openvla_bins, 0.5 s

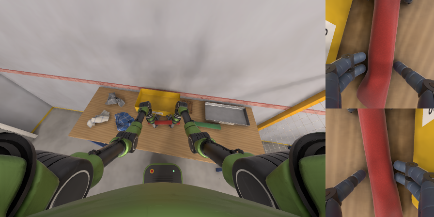R 67 129 1019, -34 37 87, 5 -91 41, 47, tips 0 -32 145, 12 32 147, -12 32 147. L -57 129 1020, 34 37 87, 5 91 -41, 47, tips 0 32 145, 12 -32 146, -12 -31 146. Base. Head 0 58. Camera 956, 0 -53 -85

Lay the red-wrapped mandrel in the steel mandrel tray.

128 129 129 126 128 128 98 128 127 128 128 128 128 128 128 128 128 128 128 128 129 129 98 128 129 128 128 128 128 128 128 128 128 128 128 128 128
